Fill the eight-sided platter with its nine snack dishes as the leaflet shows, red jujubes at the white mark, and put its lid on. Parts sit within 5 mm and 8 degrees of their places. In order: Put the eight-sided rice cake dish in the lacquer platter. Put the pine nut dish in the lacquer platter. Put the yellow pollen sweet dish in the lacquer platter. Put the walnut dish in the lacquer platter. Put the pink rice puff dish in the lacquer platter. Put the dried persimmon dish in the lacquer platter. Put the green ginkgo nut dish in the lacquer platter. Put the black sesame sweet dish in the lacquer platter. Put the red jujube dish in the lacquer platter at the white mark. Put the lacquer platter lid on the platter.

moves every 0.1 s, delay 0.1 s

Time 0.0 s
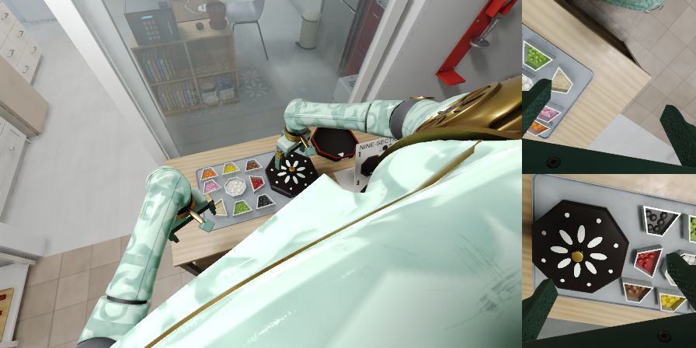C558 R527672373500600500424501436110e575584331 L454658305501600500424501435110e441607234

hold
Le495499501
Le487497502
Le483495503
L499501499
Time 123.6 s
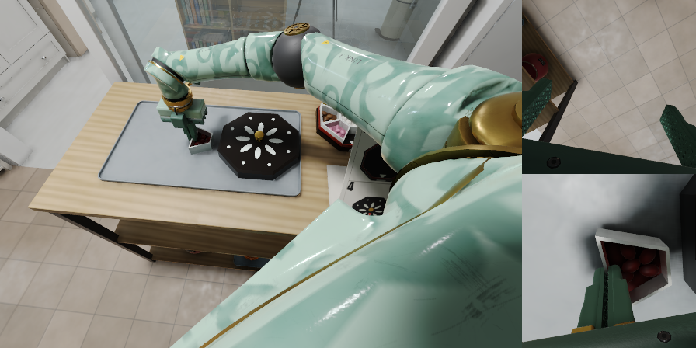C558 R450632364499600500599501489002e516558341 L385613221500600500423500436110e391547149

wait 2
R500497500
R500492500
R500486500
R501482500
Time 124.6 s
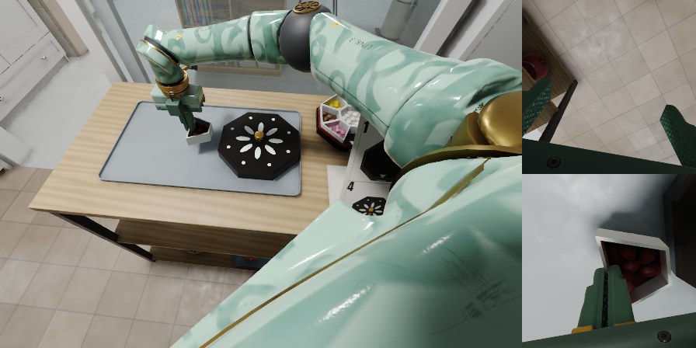C558 R451621363500600500600500492002e519551344 L385613221500600500423500436110e391547149

R532483498500489500500
R541488498499485500500
R552494498499481500500
R560499497499478499500
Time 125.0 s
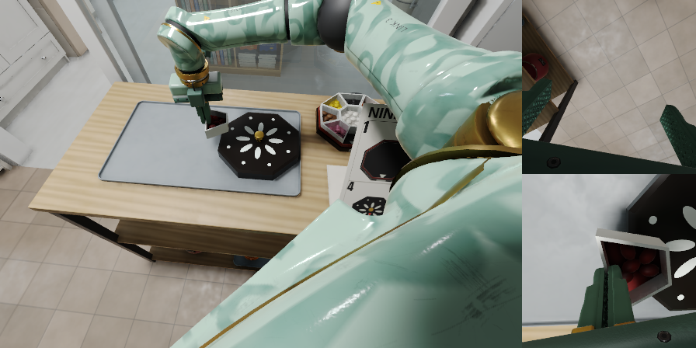C558 R466614363499600501599501511002e533546349 L385613221500600500423500436110e391547149

R564500496500477499500
R565500496500476499500
R565501496499476499500
R565501497499476499500
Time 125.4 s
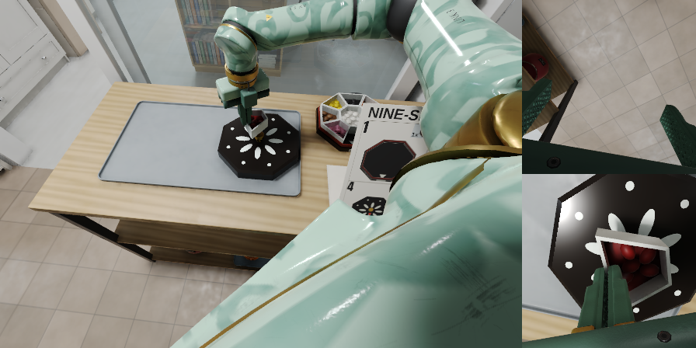C558 R489614362499600501592500540002e559543349 L385613221500600500423500436110e391547149

R565501497499476500500
R565500496499476500500
R565500497500476499500
R565501497500475499500
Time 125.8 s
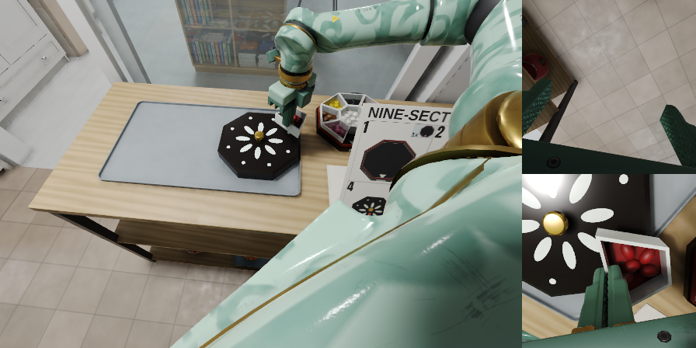C558 R520614360499600500569500573002e585541340 L385613221500600500423500436110e391547149

R565501497500475499500
R565501497500476499500
R562501497500478499500
R557502497500479499500
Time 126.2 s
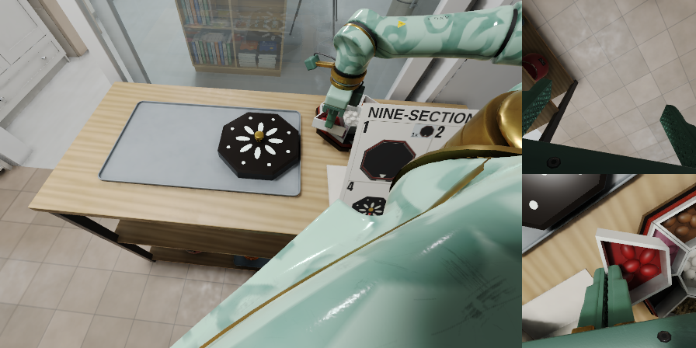C558 R548614359500600501539500592002e606541323 L385613221500600500423500436110e391547149

R548506498500482499500e521501469
R539511498500486500500
R528514499500490500500
R519515499500493499500
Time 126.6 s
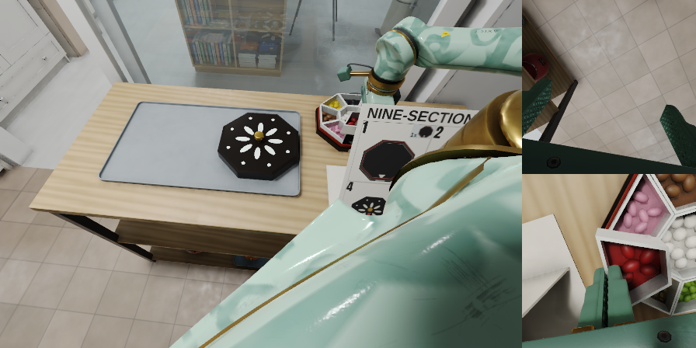C558 R567618358499600501515499599002e615541309 L385614221500600500423500436110e391548149

R509512500
R503508500500499500500
R500504499
R500502500
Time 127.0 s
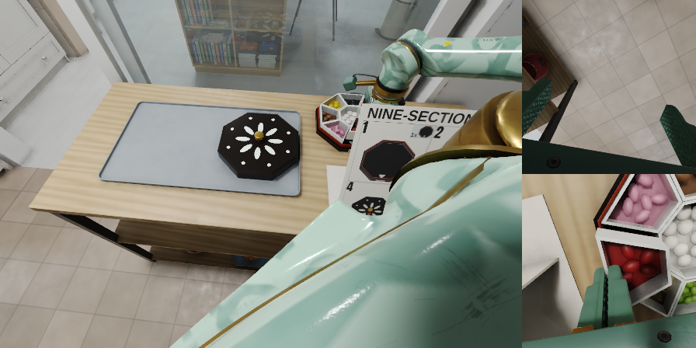C558 R571622358500600501510499599002e616541308 L385614221500600500423500436110e391548149

hold
R500500500
hold
R500502499500501500500
R500505499
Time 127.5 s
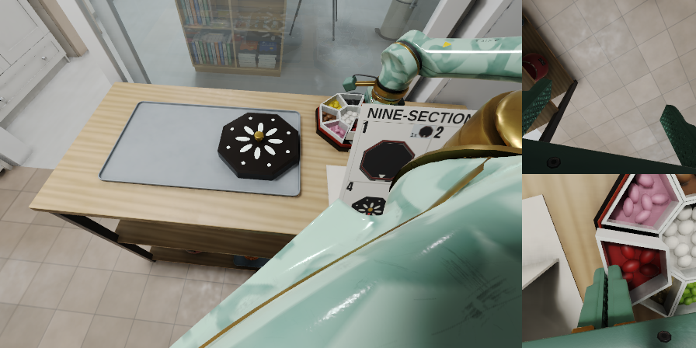C558 R571622358500600501510499599002e616541308 L385614221500600500423500436110e391548149

R500506500
R501506501
R501506501
R500505501
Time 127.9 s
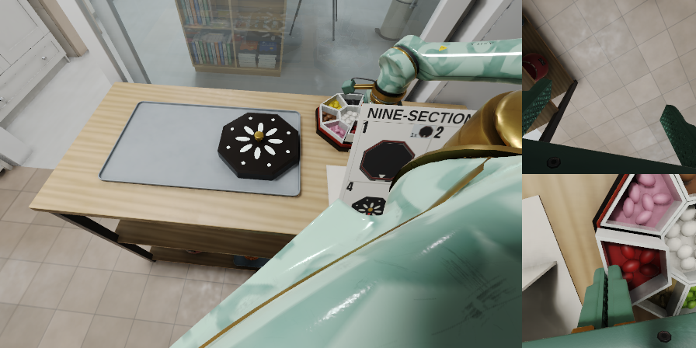C558 R571625358500600500511500599002e616541309 L385614221500600500423500436110e391548149

R500505501
R500505501
R500506501
R500506500
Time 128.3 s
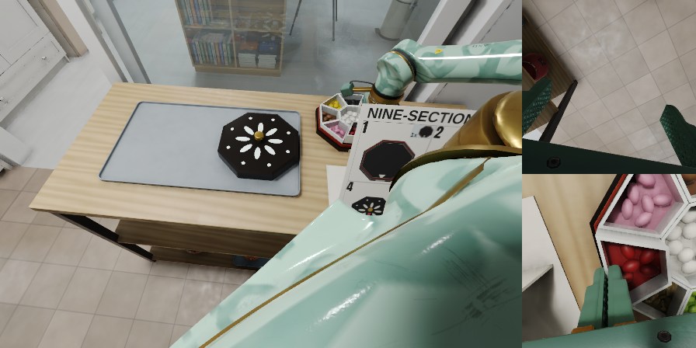C558 R571627358500600500511500599002e615541310 L385614221500600500423500436110e391548149

R500505499
R500505499
R500506499
R500506500
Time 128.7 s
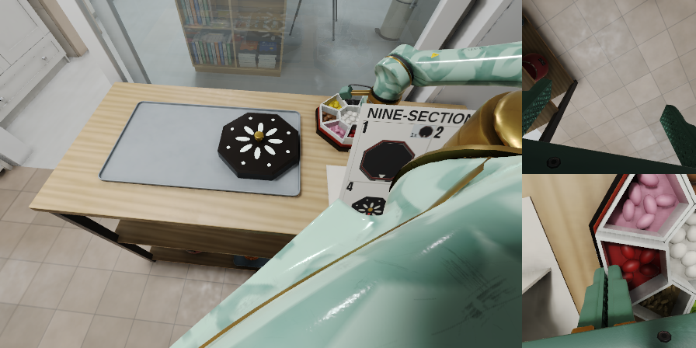C558 R571629358500600500511500599002e615541311 L385614221500600500423500436110e391548149

R500506500
R500505499
R501505499
R500505500
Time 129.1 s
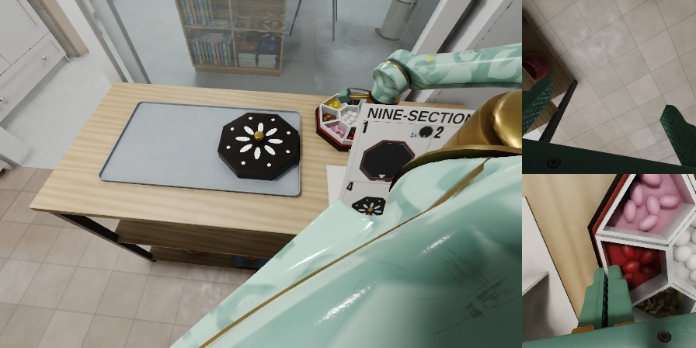C558 R571632358500600501511499599002e614541312 L385614221500600500423500436110e391548149

R500503500e501504500
hold
Re500499499
hold
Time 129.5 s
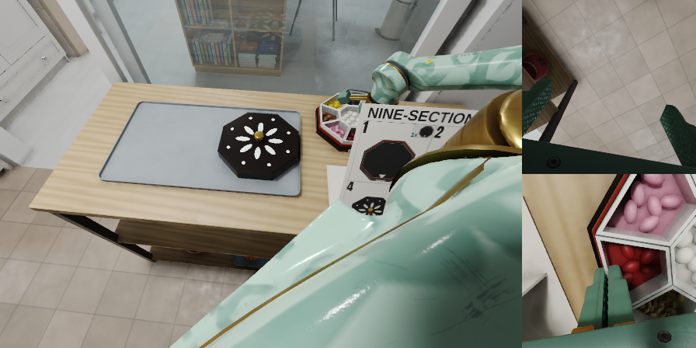C558 R571632358500600500511500599002e614542312 L385613221500600500423500436110e391548149

hold
hold
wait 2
R500501500500500500510
hold
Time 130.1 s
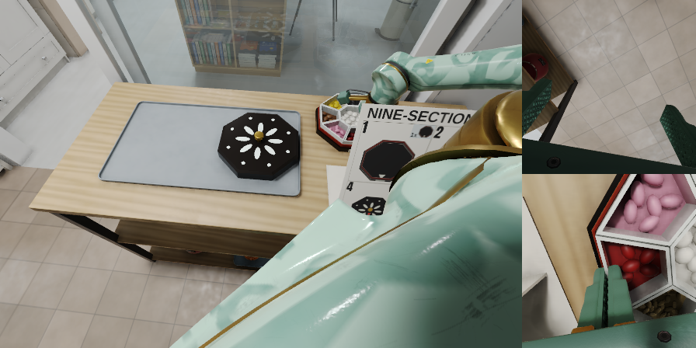C558 R571633358500600500511499599002e614542312 L385614221500600500423500436110e391548149

hold
R500500499
hold
hold
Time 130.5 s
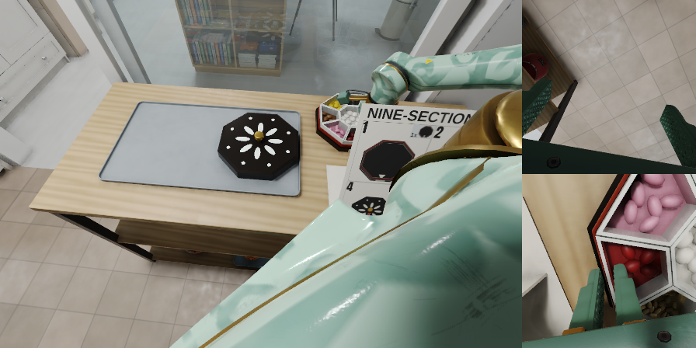C558 R571633358500600500511500599012e614542312 L385614221500600500423500436110e391548149

hold
R501497500
R501493500
R500487500
R498483500
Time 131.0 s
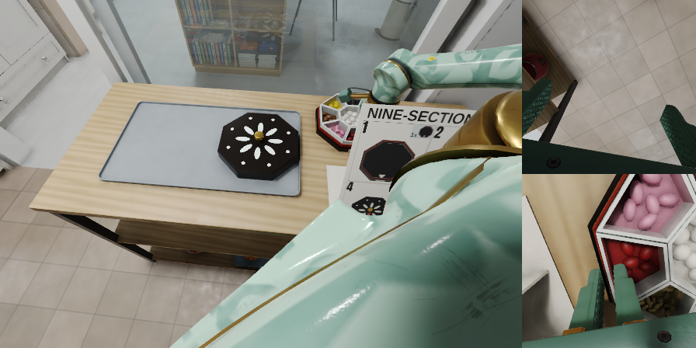C558 R571630358500600501511499599012e614542311 L385614221500600500423500436110e391548149

R492481500
R485481500
R474482501
R465485501500500500536
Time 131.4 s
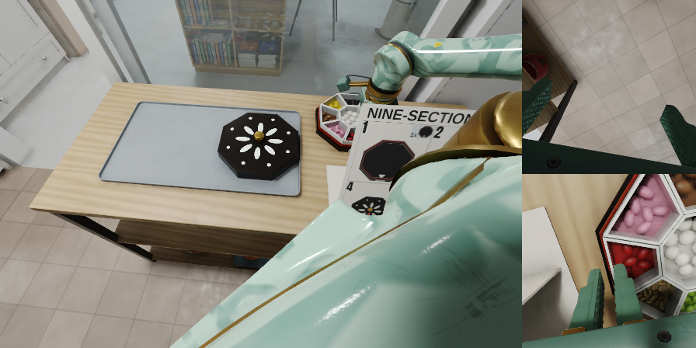C558 R566622358500600501511499599012e615541311 L385614221500600500423500436110e391548149

R454491502
R446496502
R440499502
R438500502
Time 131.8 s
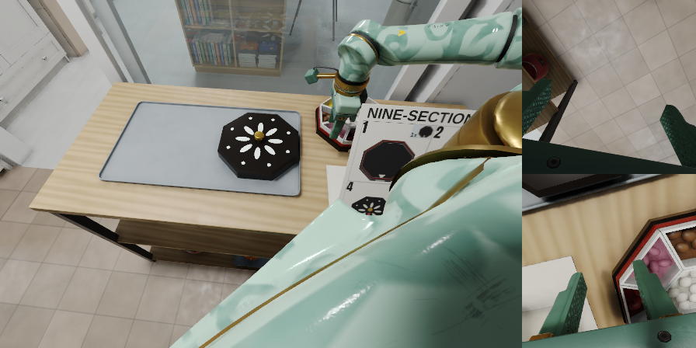C558 R545618359500600501511499599048e606541322 L385614221500600500423500436110e391548149

R436501502
R437501501500499501500
R442502501e450499529
R448503501e453499523
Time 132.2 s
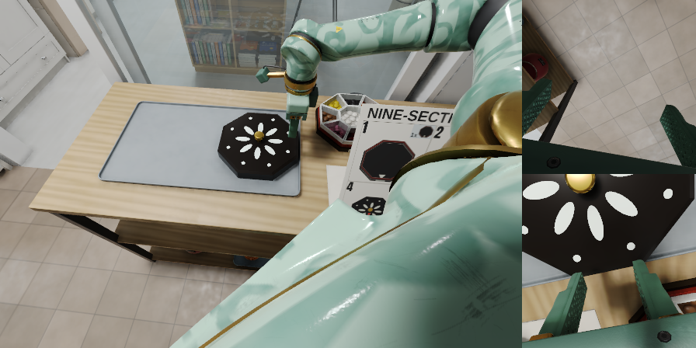C558 R518618360500600500510500599048e587542339 L385614221500600500423500436110e391548149

R457503502
R467504501
R478503501
R487503500
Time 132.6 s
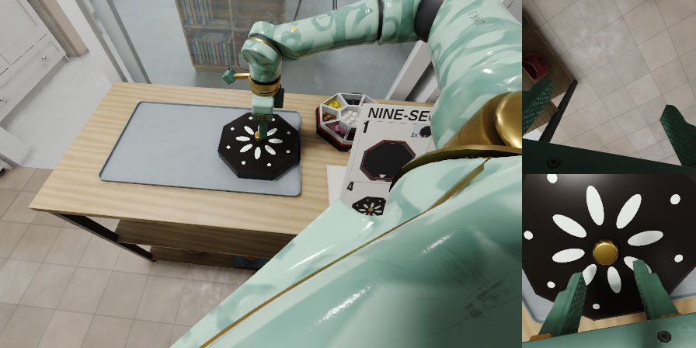C558 R500619361500600500510500599048e569542347 L385613221500600500423500436110e391548149

hold
R499501500
hold
hold
R501503500
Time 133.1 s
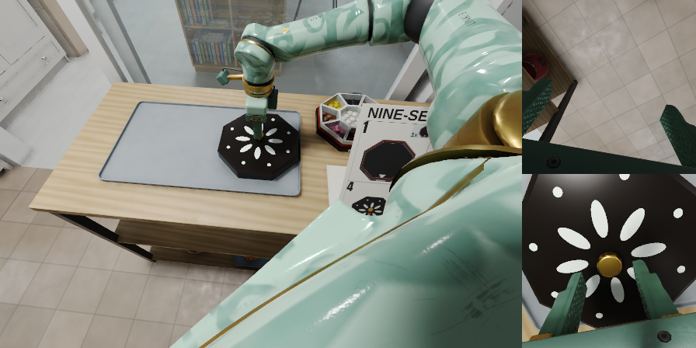C558 R498620361500600500510500599048e566543348 L385613221500600500423500436110e391548149

R501507500
R501512501
R500516500
R500517500
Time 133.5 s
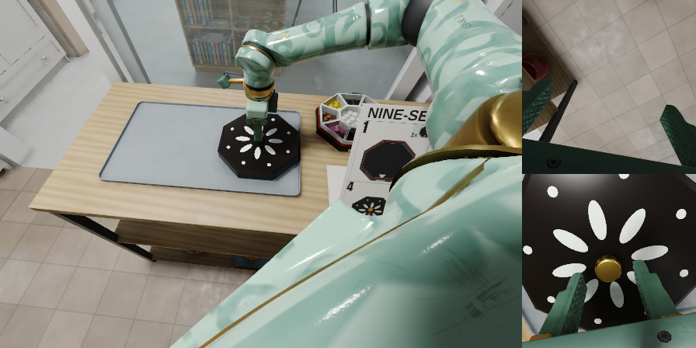C558 R498623361500600500510500599048e566544348 L385613221500600500423500436110e391548149

R501516500
R501511500
R500506499
R500503499
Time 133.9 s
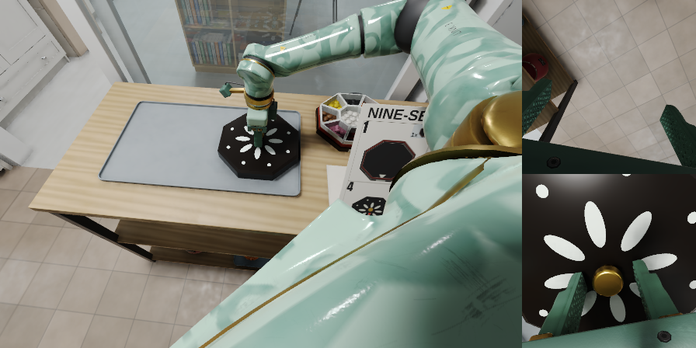C558 R498629361500600500510500599048e564547348 L385613221500600500423500436110e391548149

hold
hold
R500500500499500500468
hold
hold
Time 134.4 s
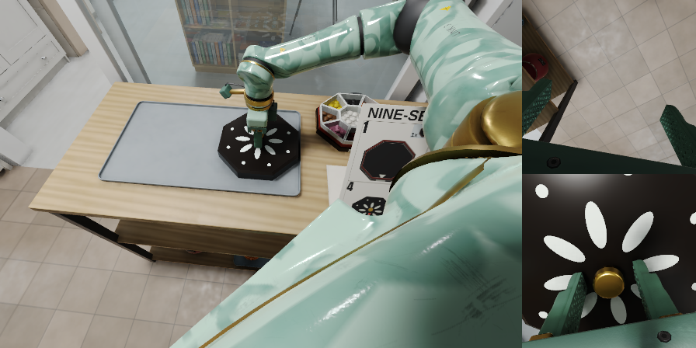C558 R498630361500600500510500599045e564547348 L385613221500600500423500436110e391548149

hold
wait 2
R501497500
R501492500
R500486500
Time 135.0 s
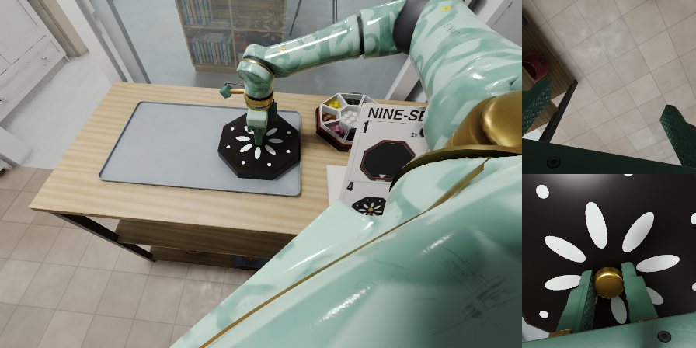C558 R498630361500600499510501599027e564547348 L385613221500600500423500436110e391548149

R500482500
R501479500
R503478501
R511481503
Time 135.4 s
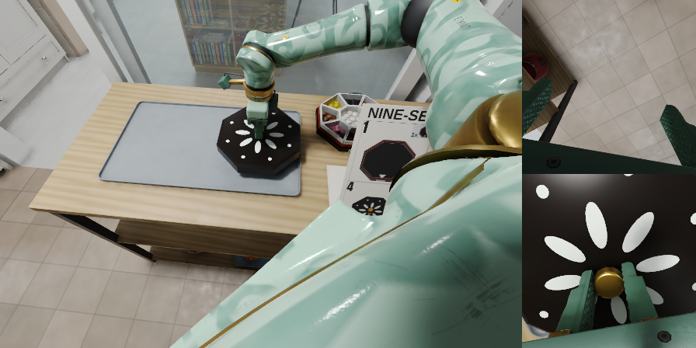C558 R499622361500600500510500599027e566544348 L385613221500600500423500436110e391548149

R520486505
R530492509
R539497512
R550499515
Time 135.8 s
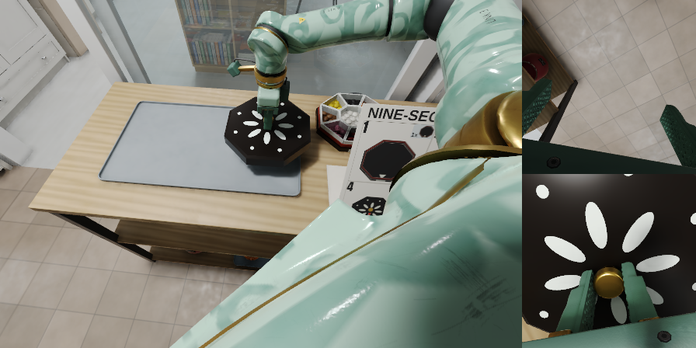C558 R507616364499600500510500599027e574541345 L385613221500600500423500436110e391548149

R557499517
R561499518
R563500519
R563500520
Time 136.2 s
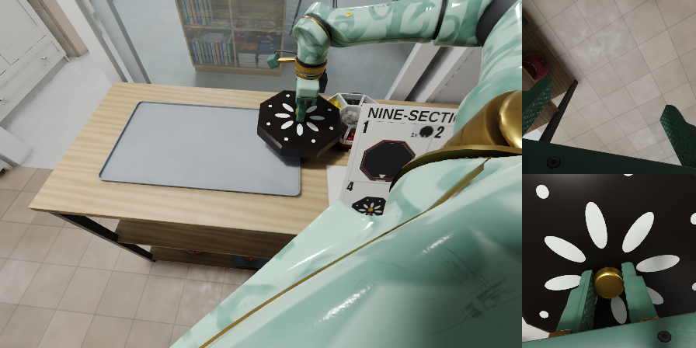C558 R527616370499600499510501600027e591541336 L385613221500600500423500436110e391548149

R562500519
R558500518
R553500516501501499500
R544499513
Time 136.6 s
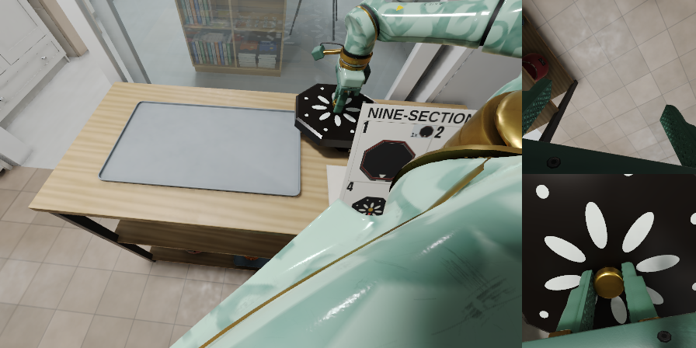C558 R557616379499600499510501599027e603541327 L385613221500600500423500436110e391547149

R534499511
R522500508
R513500504
R506499501
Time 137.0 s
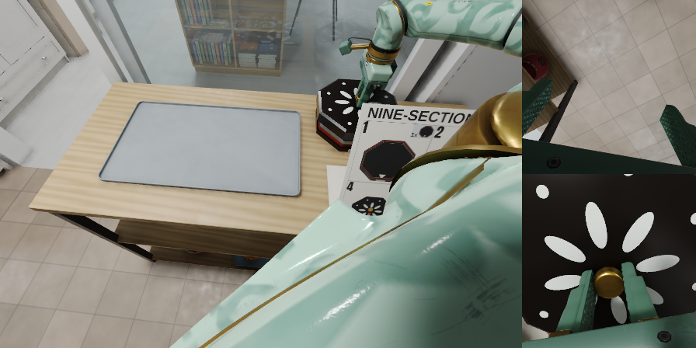C558 R572616384500600500511500599027e606540323 L385613221500600500423500436110e391548149

hold
hold
R500500500
hold
R500502500
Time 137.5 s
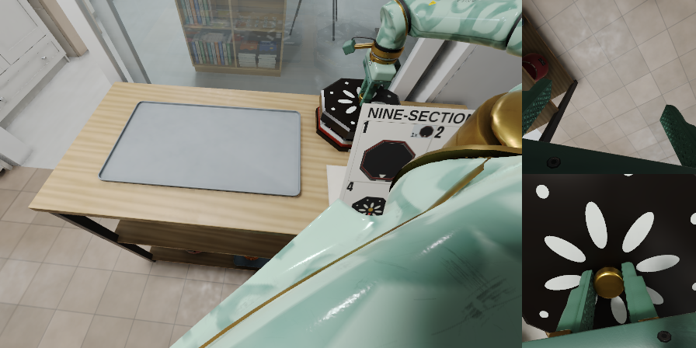C558 R574616384500600500511500599027e606540323 L385613221500600500423500436110e391548149

R500504500
R500505500499501500500
R500505500
R499505500
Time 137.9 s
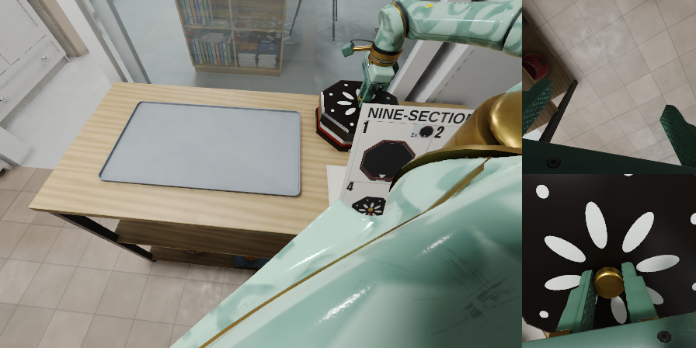C558 R574618384500600499512501599027e606540323 L385613221500600500423500436110e391548149

R500505499
R500505499
R500505499
R500505500
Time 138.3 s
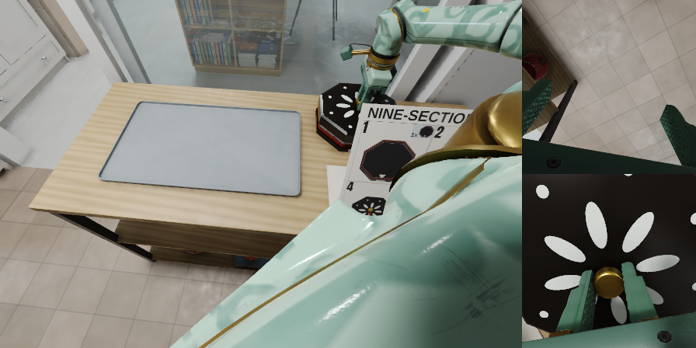C558 R574620384500600499512501599027e605541324 L385613221500600500423500436110e391548149

R500505500
R500505499
R500505499
R500505500
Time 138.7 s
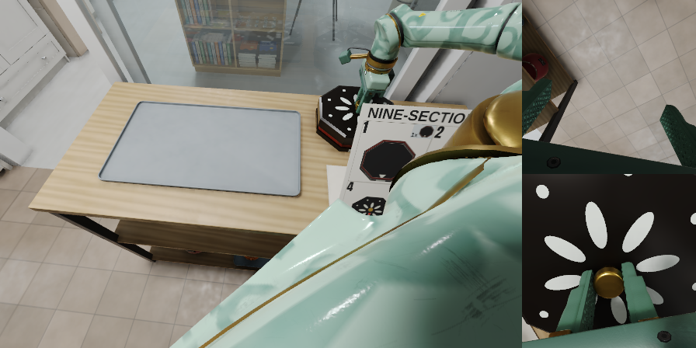C558 R574623384500600499512501599027e604541325 L385613221500600500423500436110e391548149

R500505500
R500505500
R501505499
R501505500
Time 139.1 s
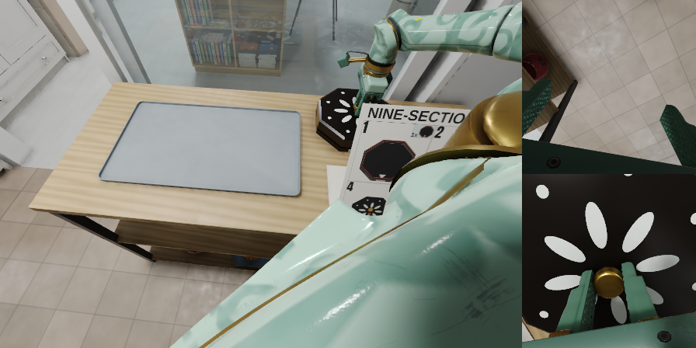C558 R573625384500600499512501599027e604541326 L385613221500600500423500436110e391548149

R500505500
R500504500
R500500500
hold
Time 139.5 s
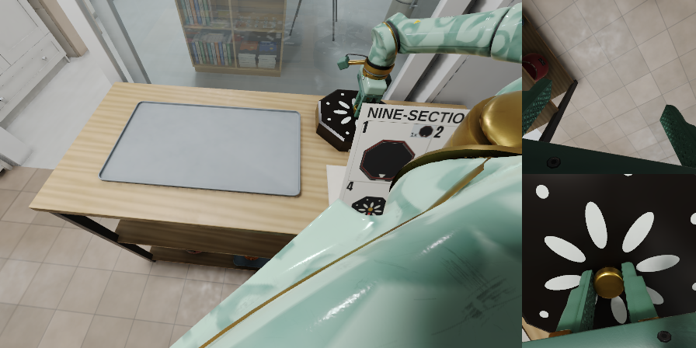C558 R574626385500600499512501599027e603542326 L385613221500600500423500436110e391548150

hold
hold
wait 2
R500501500500500501517
hold
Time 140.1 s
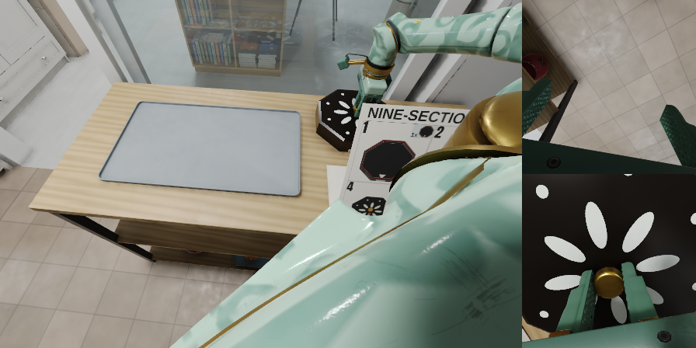C558 R574626384500600499512501599027e603541326 L385613221500600500423500436110e391548149

hold
hold
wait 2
R500497499
R500492499
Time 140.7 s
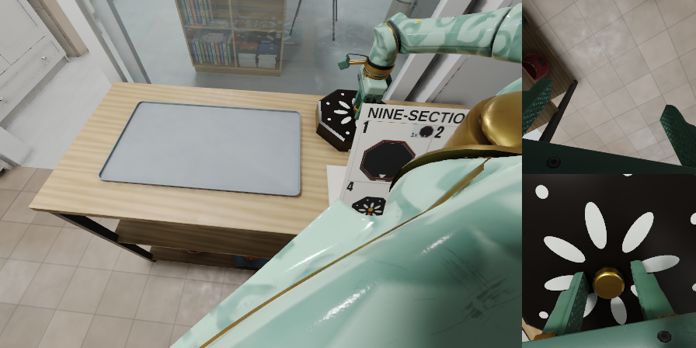C558 R574626384499600499512501599044e603541326 L385613221500600500423500436110e391548149

R500486500
R499481500
R495477499
R490474499
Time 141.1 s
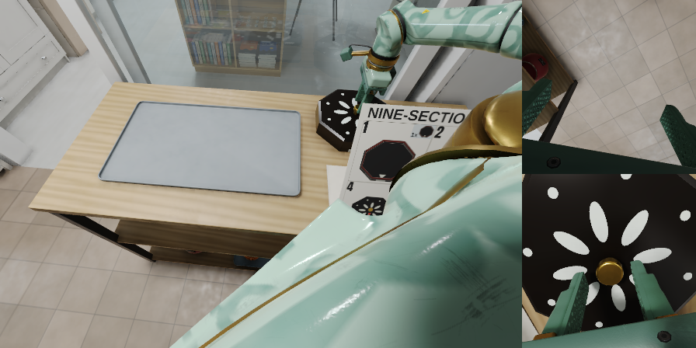C558 R573619384499600500512501599044e605541324 L385613221500600500423500436110e391548149

R481473497
R472473496
R461475494
R453478493
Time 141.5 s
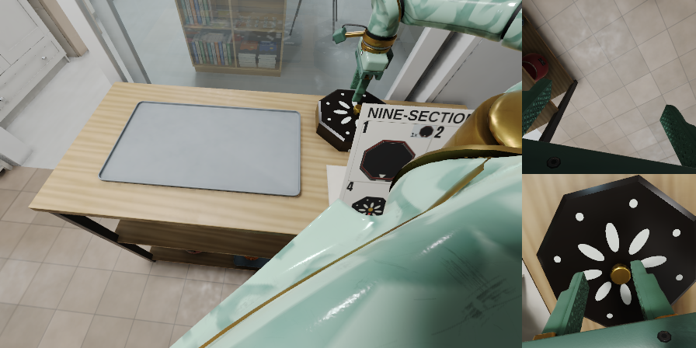C558 R563608383499600500512500599044e605540324 L385613221500600500423500436110e391548149

R450482493
R452487493
R459494493
R468499494
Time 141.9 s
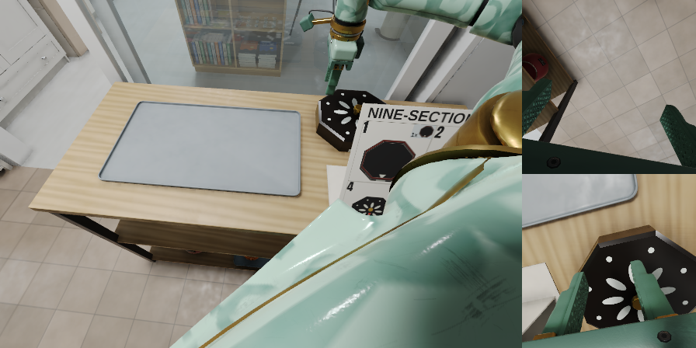C558 R543600380499600500512501599044e598540331 L385613221500600500423500436110e391548149

R479500497
R488500498
R495501499500500500500
R498501499
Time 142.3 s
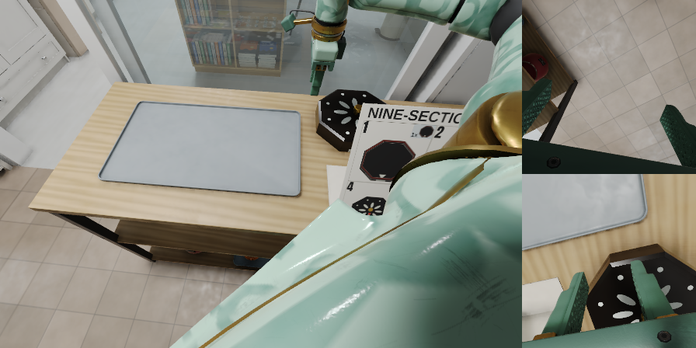C558 R534600379499600499512501599044e592540335 L385613221500600500423500436110e391548149

hold
hold
R501500500
hold
hold
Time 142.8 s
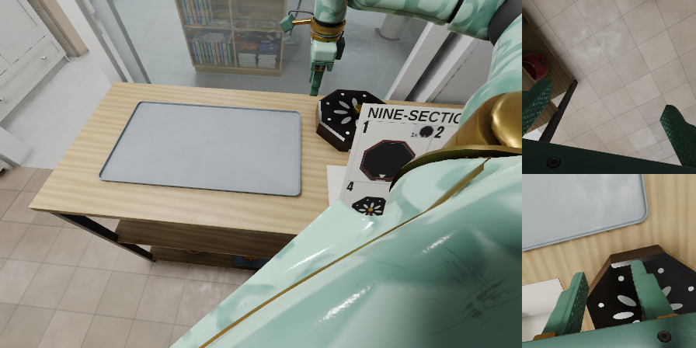C558 R534600379499600499512501599044e592540336 L385613221500600500423500436110e391548149

hold
hold
hold
hold
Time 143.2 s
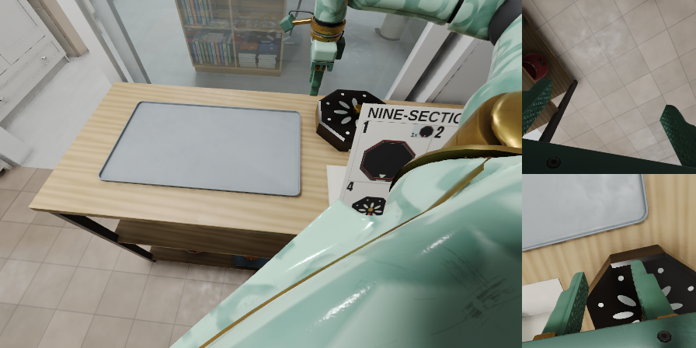C558 R534600379499600499512501599044e592540336 L385613221500600500423500436110e391548149

hold
hold
hold
hold
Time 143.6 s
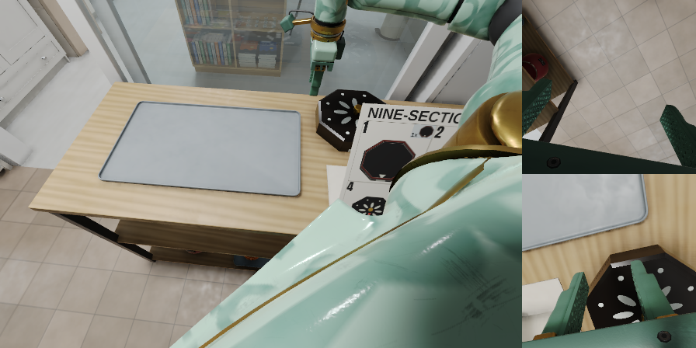C558 R534600379499600499512501599044e592540336 L385613221500600500423500436110e391548149

done
